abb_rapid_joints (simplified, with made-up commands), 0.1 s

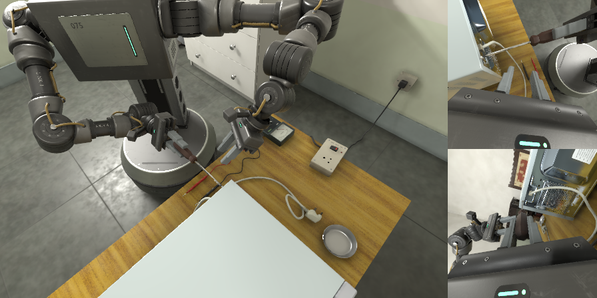R joints 64 -15 -124 102 80 -56 -90, 425 242 253, 70 71 0, 33 -32 -89, 22. L joints 112 79 -108 116 -56 25 -122, 453 366 268, 21 -60 -77, -97 -24 -8, 35. Torso joints 432. Camera 821 407 801, -58 -6 -81, -3 100 -6
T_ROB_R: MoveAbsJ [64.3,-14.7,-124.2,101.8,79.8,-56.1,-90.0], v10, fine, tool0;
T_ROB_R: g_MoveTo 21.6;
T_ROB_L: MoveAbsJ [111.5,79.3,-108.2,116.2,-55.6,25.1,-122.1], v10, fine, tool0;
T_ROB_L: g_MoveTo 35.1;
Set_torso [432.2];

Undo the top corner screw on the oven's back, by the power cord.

T_ROB_R: MoveAbsJ [66.6,-15.1,-125.9,101.2,78.8,-57.1,-97.9], v100, fine, tool0;
T_ROB_R: g_MoveTo 12.3;
T_ROB_L: MoveAbsJ [111.4,79.3,-108.3,116.0,-55.5,25.1,-122.2], v10, fine, tool0;
